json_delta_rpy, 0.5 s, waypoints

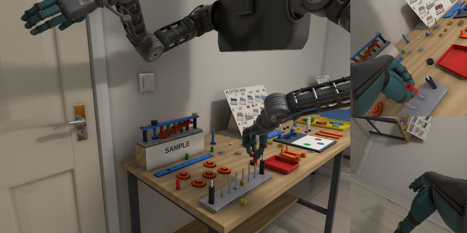R 745 -135 534, 53 -72 -44, 75 64 -15, 96, tips 15 -12 123, 21 106 124, 4 106 125, -13 107 122. L 174 129 107, -4 -1 -100, 33 94 -3, 7, tips 15 -35 124, 24 -58 126, 6 -58 125, -10 -42 58. Base. Camera 923 579 451, -62 -75 -23, -77 64 -2

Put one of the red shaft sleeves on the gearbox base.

{"right": {"position": {"x": 0.0, "y": 0.3, "z": -0.3}}, "left": {"position": {"x": -1.1, "y": 0.2, "z": -7.4}, "rotation": {"roll": 0.0, "pitch": 0.3, "yaw": 0.0}, "grip": 0.00, "thumb": {"thumb_x": 0.9, "thumb_y": -5.7, "thumb_z": -1.7}, "index": {"index_x": -0.8, "index_y": 3.8, "index_z": -1.2}, "middle": {"middle_x": 0.0, "middle_y": 2.7, "middle_z": -1.1}, "ring": {"ring_x": 0.0, "ring_y": 0.0, "ring_z": -0.1}}, "base": {"forward": -0.1, "left": 0.0, "turn_left": 0.0}}
